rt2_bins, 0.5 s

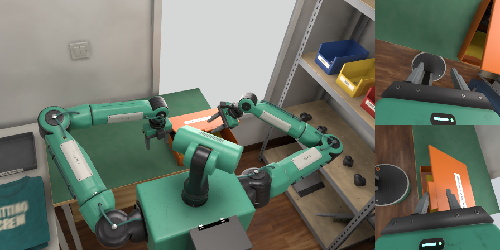R 485 -285 1055, 27 56 -79, 94 1 33, 45. L 454 -12 1055, 0 -1 -100, 11 -99 1, 70. Base. Camera -433 291 2137, 63 -31 -71, -36 -93 9

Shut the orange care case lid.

0 111 127 81 130 113 129 140 128 128 128 128 128 128 92 128 128 128
